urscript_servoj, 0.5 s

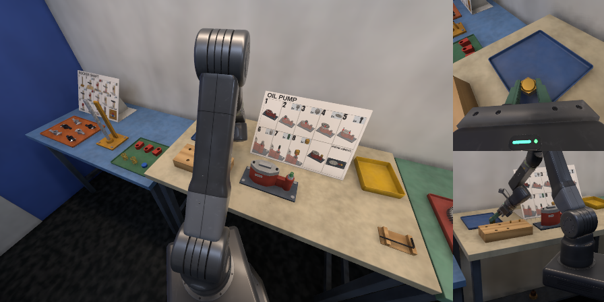R joints 27 42 91 79 33 70, 604 -155 892, 72 24 -65, 31 -95 0, 30. Torso joints 432. Camera -89 -22 1477, 70 -18 -70, -25 -97 0
servoj([0.4689, 0.7273, 1.5964, 1.3812, 0.5812, 1.2196])
rq_move(186)
set_torso([0.432])

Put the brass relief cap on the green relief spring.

servoj([0.4597, 0.6243, 1.6099, 1.2597, 0.5783, 1.3935])
rq_move(253)
